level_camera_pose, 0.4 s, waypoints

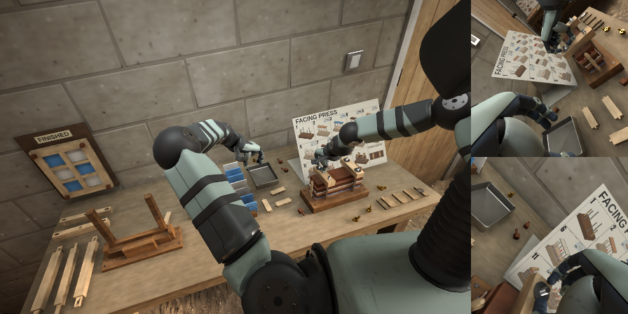R 257 627 700, -1 100 2, -10 -2 99, 12, tips 15 22 91, 14 56 92, 5 38 54, -9 35 48. L 1 560 675, 0 100 0, -82 0 -57, 41, tips 13 -12 105, 20 -66 105, 5 -66 105, -8 -34 55. Base. Camera 779, -7 61 79, 99 12 0
R564657425499600502490498599012t500500500i500500500m500500500r500500500 L500640419500600500418500443041t500500500i500500500m500500500r500500500 B500500500

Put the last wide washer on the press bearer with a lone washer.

R569646425499600502490498599015t500499500i500501500m500499508r500498507 L500640419500600501418500443041
